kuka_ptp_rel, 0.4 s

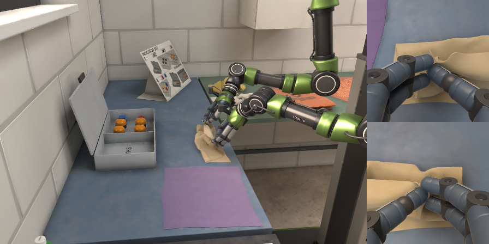R joints 24 -19 115 50 -85 54, 450 -258 62, 58 -1 -81, -1 -100 0, 0, tips 0 -9 144, 12 2 145, -12 2 145. L joints -43 -9 107 13 -48 116, 445 -72 61, 58 0 -81, -1 -100 0, 0, tips 0 9 144, 12 -3 145, -12 -4 146. Torso joints 668. Base. Camera 645 933 594, -7 -91 -41, -100 8 -1

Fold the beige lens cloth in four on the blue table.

R: PTP_REL {A1 -1.09, A2 2.65, A3 -3.18, A4 0.47, A5 1.33, A6 0.11}
L: PTP_REL {A1 2.46, A2 2.21, A3 -2.99, A4 2.84, A5 0.22, A6 -3.88}
